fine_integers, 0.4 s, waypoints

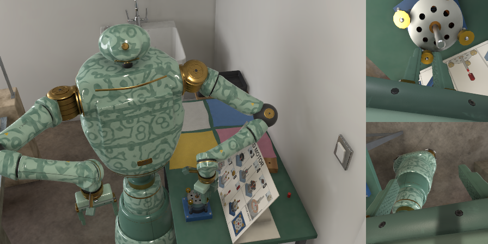R 354 -208 275, 0 1 -100, 1 -100 -1, 98. L 276 206 106, -1 0 -100, -60 80 0, 19. Base. Camera 1215 -180 1335, -74 23 -63, 32 95 -2
35406,-20822,27466,-31335,-178,50,9753,27573,20589,10566,9926,-29692,10,1887,0,0,0

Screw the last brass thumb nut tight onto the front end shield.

35411,-20820,27467,-31335,-177,52,9753,27590,20594,10630,-62,-31373,6,1285,-2,3,1
